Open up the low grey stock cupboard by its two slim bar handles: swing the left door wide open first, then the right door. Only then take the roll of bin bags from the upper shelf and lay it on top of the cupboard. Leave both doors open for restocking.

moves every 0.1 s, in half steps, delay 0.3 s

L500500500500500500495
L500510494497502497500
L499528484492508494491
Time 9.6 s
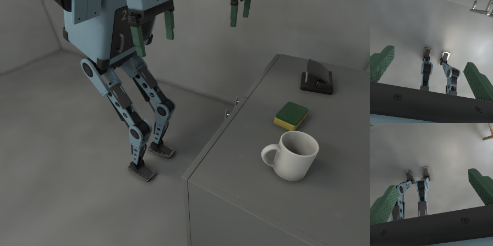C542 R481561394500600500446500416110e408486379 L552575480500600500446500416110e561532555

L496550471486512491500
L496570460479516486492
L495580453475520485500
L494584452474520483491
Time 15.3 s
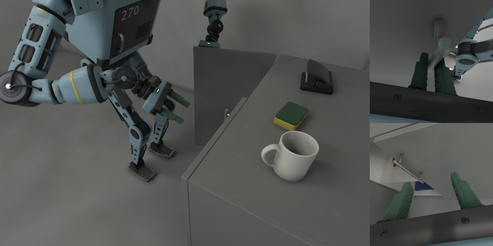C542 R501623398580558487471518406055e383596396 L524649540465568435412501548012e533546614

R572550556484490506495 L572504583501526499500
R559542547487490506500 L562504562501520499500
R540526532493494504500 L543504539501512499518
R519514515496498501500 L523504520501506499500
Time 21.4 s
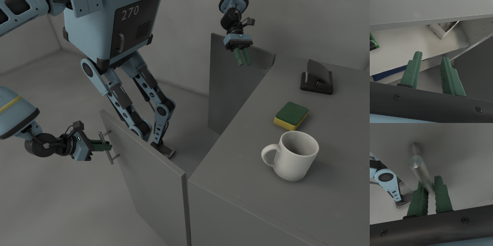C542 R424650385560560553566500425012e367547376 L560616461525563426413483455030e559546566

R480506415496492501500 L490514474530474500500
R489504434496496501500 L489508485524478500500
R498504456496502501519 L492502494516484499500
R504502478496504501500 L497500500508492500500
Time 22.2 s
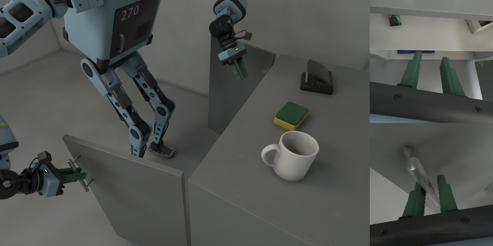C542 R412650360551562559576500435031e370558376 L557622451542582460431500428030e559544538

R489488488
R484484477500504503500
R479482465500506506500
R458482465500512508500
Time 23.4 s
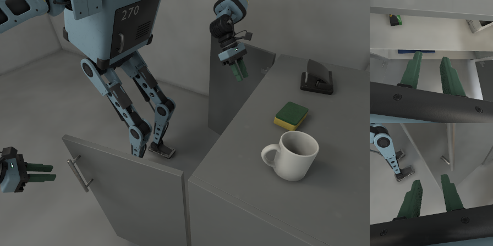C542 R387647361559569542554504416030e365543376 L557622451542582460431500428030e559544538

R464538538499534484500
R475538517499534482500
R483538502501534483500
R491532490501528486500
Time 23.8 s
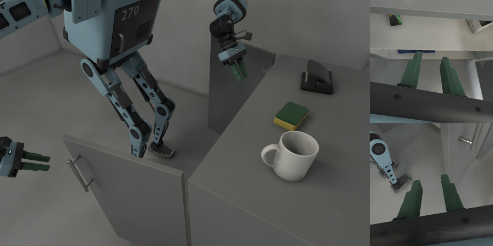C542 R376654374573564525533499406030e360551381 L557622451542582460431500428030e559544538

R496522487501518489500
R501510489500510494500
R502504496
hold
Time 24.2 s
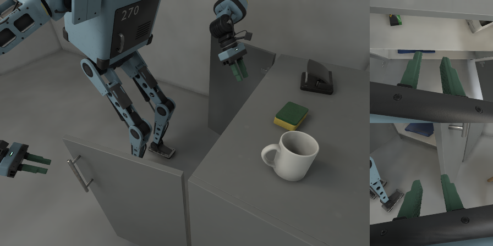C542 R372662374584554508511497401030e356564389 L557622451542582460431500428030e559544538

R500500500
hold
Le498518507
L499500499e496548520
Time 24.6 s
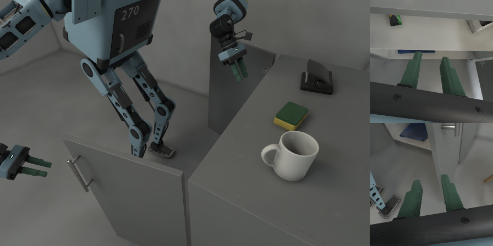C542 R372663374585553505508497400030e356565390 L557622451542582460431500428030e559544538

Le493566528
Le489570529
L501498499499500499500e485570525
Le480570523
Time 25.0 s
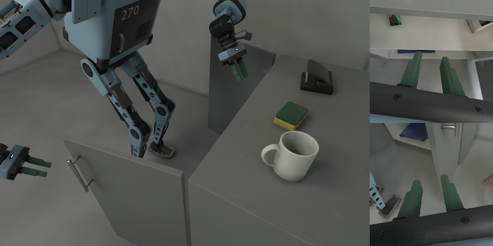C542 R372663374585553506508497400030e356565390 L557622451541582460431500428030e559552541

Le478570520
Le472568517
L500500500e470568514
Le466564510
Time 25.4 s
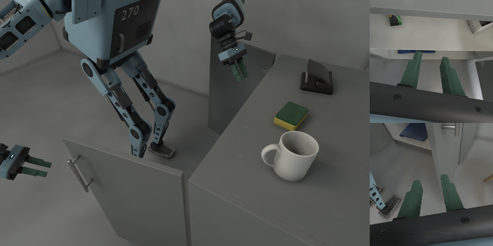C542 R372662373585553506508497400030e356565390 L557622451542582460431500428030e555567546

Le460564507
L501498499e457562504
Le455562501
Le451562496
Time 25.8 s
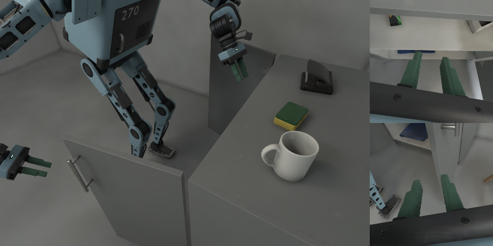C542 R372662373585553505508497400030e356565390 L557622451542582460431500428030e547581549

L500500500499498499500e445558493
L500500500e442556490
Le440552484
L501500499e437550481
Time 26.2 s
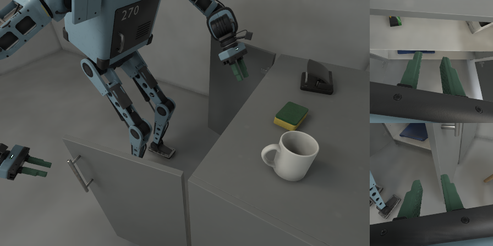C542 R372662373585553505508497400030e356565390 L557622451542582460431500428030e537594548

Le433546477
Le430542474
L500500500e428536471
Le427530467
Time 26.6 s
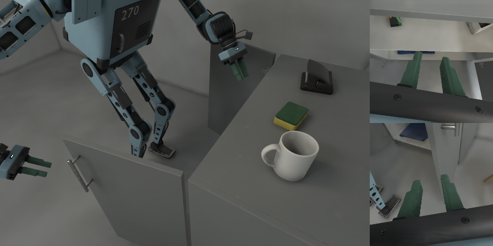C542 R372662373585553505508497400030e356565390 L557622451542582460431500428030e523605544

L501500501e436522469
Le465512483
hold
hold
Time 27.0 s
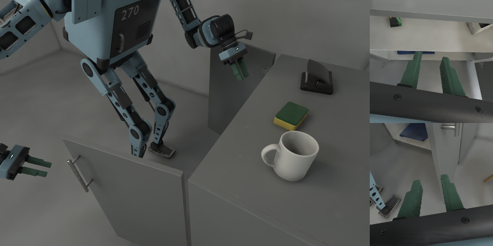C542 R372663373585553506508497400030e356565390 L557622451542582460431500428030e508611537

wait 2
R500502500 L500502500
R499508501e499508501 L500510500e494510497
R499518501e497516503 L499522501e490522495
R497526503e497526503 L497530500e492532494
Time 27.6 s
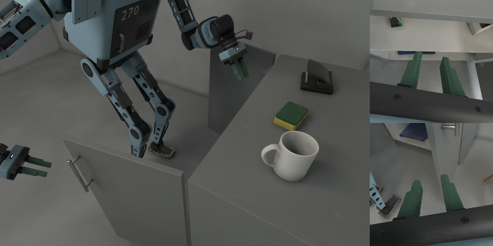C542 R372663373585553506508497400030e356565390 L557622451542581460431500428030e507612536

R499532501e499532501 L497534500500500500500e495540494
R500540500501500501500e499540501 L500540500e495546494
R500548500e500548506 L501548501e493548495
R499554499e499558511 L500552500e490546498
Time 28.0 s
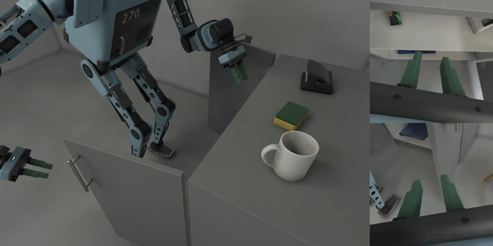C542 R372667374585553506508497400030e356571390 L557627451542582460431500428030e505618536

R500548500e501552510 L500548500e493544498
R501540499e501542504 L500540500e496542496
R500538500e500540503 L501538499e496540496
R500542500e501544504 L500540500e496540496
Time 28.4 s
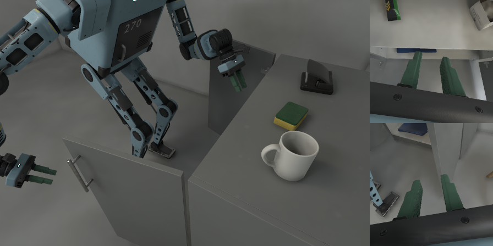C542 R372678374584554506508498400030e356582392 L556638451542582460431500428030e503628535

R501540499e503542503 L500538500e497540497
R500540500e501542504 L500540500e497540497
R500538500e501542504 L500540500e497540497
R500538500e503540503 L500540500e497540497
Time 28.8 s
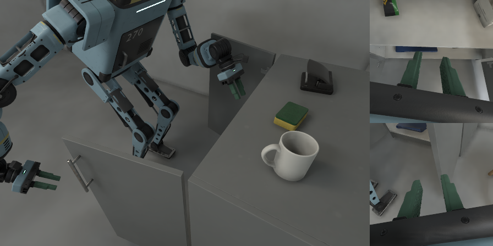C542 R372687374584554506508498400030e356591393 L557647451542582460431500428030e502637535

R501538499e503540500 L501538499e499540496
R500542500e503544503 L501542499e497542497
R500542500e503544503 L500540500e497542497
R501542499e504546504 L500542500e497542497
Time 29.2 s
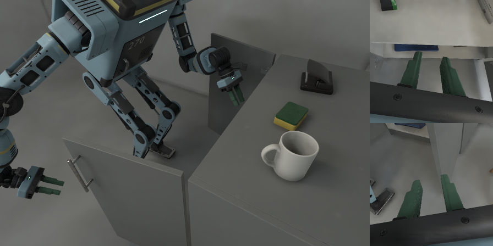C542 R372695374584554506508498400030e356600393 L557655451542582460431500428030e502646534

R501540499e503544503 L500540500e497542497
R500538500e503540500 L500538500e499542496
R499540499e503542500 L500538500e499544496
R500542500e504544502 L500542500e497546494
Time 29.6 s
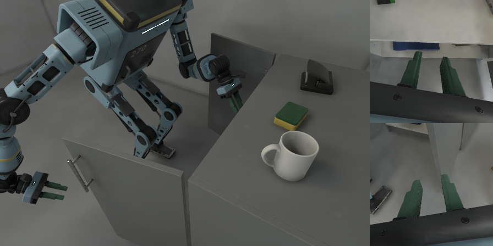C542 R372704374584554506508498400030e357609394 L557665451542582460431500428030e501655534

R500542500e506544500 L500542500e497546494
R500542500e506546500 L501542499e499546496
R500540500e504544502 L501542501e499546496
R500540500e503542500 L501540501e497546494
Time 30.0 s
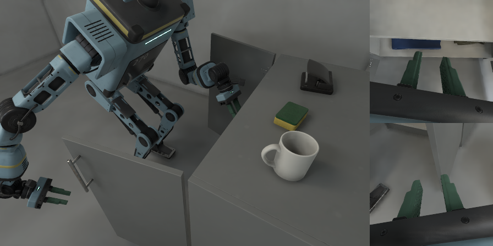C542 R372713374584554506508498400030e358619394 L557673451542582460431500428030e501665533

R500540500e504542499 L500540500e499546493
R501542499499500499500e506544500 L500540500e499548493
R501540499e503544500 L500538500e498548491
R501534499e503536497 L501532499e498548489
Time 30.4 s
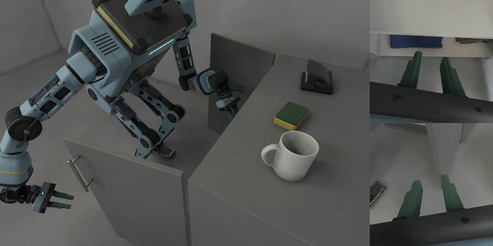C542 R372722374584554506508498400030e359628394 L557682451542582460431500428030e500675532

R500526500e500524492 L501524499e501544486
R501518499e499518496 L500518500e499532490
R501510499 Le495516494
hold
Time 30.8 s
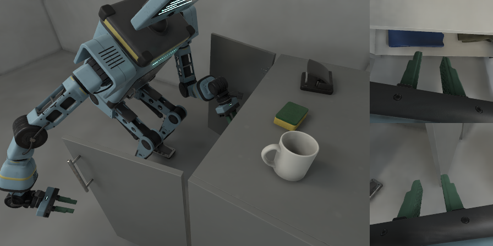C542 R372730374585553506508497400030e359636394 L557690451542582460431500428030e500685529

L500502500
L500502500500500500500
L500502500
hold
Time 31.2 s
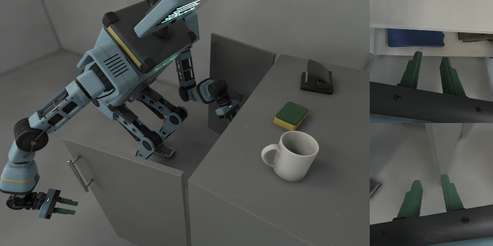C542 R372732373585553506508497400030e359637393 L557691451542582460431500428030e500687528

L510502499499498499515
L530502497499494496500
L555502496497490494520
L581500497497486494500
L595496500498484491509
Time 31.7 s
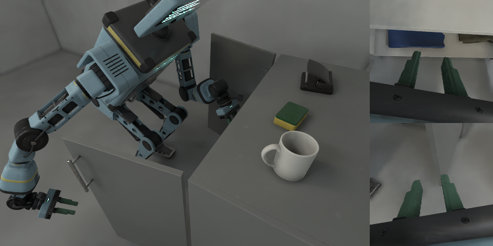C542 R372732373585553506508497400030e359637394 L560691451544581460432501426045e501687528

L596494502498484491500
L596494505498484491509
L597494506498486491500
L597494506496484490508
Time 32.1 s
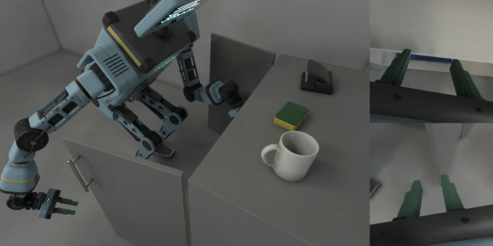C542 R372732373585553506508498400030e359637394 L579691451552577464441503419063e509685524

L596494505496484490500
L595496500496484490500
L595500495496482490500
L581504491496482490500
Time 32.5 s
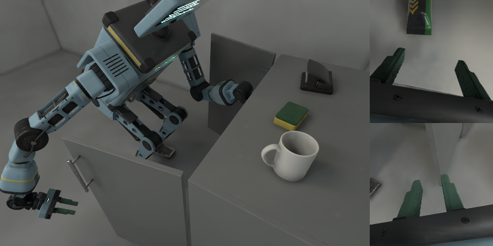C542 R372732373585553506508498400030e359637394 L600689452561573469451504413080e519681521

L554506488498486491500
L527506491
hold
hold
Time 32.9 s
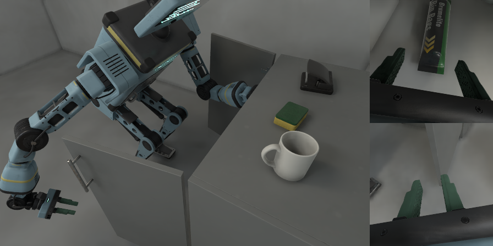C542 R372732373585553506508498400030e359637394 L617690450569568476462505408080e527675515

hold
L509506495500498500500
L525516483
L542526472501498499500
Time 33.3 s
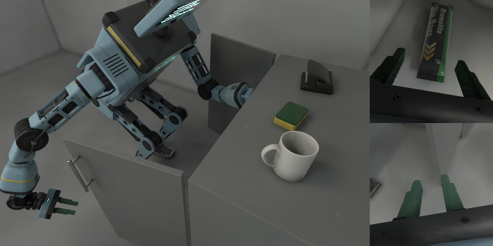C542 R372732373585553506508498400030e359637394 L618690450570567476463505407080e527675515

L554534470
L552536471
L546536477
L535532485
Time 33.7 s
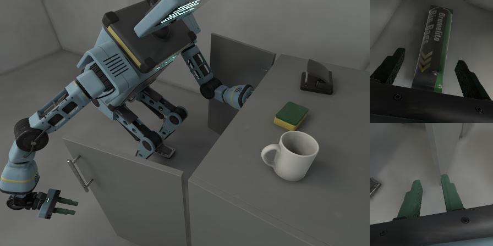C542 R372732373585553506508498400030e359637394 L627695445571567478464507407080e533669510

L523522490
L512512495499500499460
L503504497499500499460
L500502500500500500460
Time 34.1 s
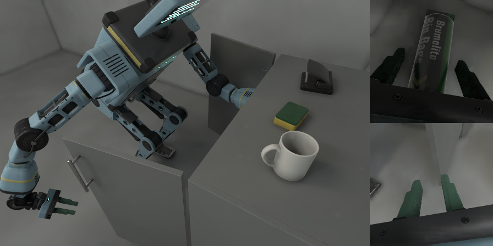C542 R372732373585553506508498400030e359637394 L635702442571567478464506407080e539662506

L500500500500500500460
L500500500500500500460
L500500500500500500490
L497496503500498500490
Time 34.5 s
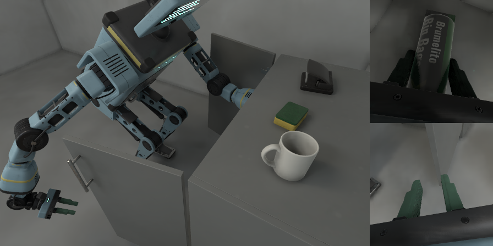C542 R372732373585553506508498400030e359637394 L635702441571567477465506407050e539662505

L490488507500496497490
L478472512500492494500
L462454521499486490500
L449440530499482487500
L439432540499480487500
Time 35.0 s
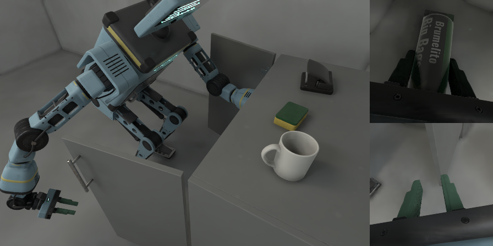C542 R372732373585553506508498400030e359637394 L634701442572566479467507406050e536665507

L433428542499480487500
L430430545499480484500
L428430546501480486500
L428432546499482487500
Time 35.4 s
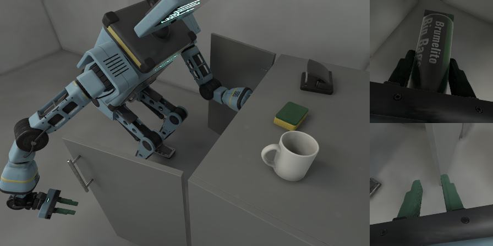C542 R372732373585553506508498400030e359637394 L622688449579560488479508402050e524674510

L428432546499482487500
L428434549499482487500
L428434549501482489500
L427434550501482489500
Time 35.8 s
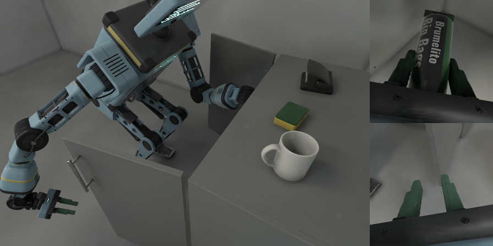C542 R372732373585553506508498400030e359637394 L606674459586551499493509401050e513680512

L425434549499480487500
L425434549501480486500
L425434549501482486500
L425436549499482487500
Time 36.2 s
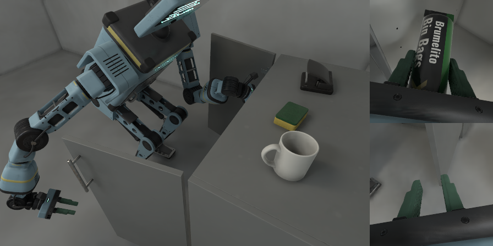C542 R372732373585553506508498400030e359637394 L590660469589544510507508401050e503682513

L436446542499484490500
L456462529502488493500
L477478516502492496500
hold
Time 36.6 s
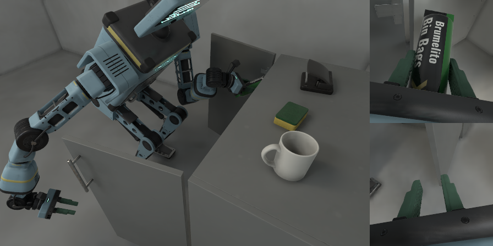C542 R372732373585553506508498400030e359637394 L574646479591536522521507402050e495683512

L499496501
hold
hold
R500498500 L500500500
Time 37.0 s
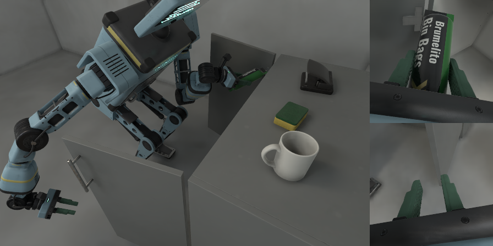C542 R372732373585553506508498400030e359637394 L570642482591533526525507403050e494682511

R500494500e495496507 Le501498510
R500488500499500499500e494490511 Le498490515
R500482500e492484510 L499500499e493484520
R501476499e491476508 L499502499e490480522
R500472500e491470508 L500502500e489476526
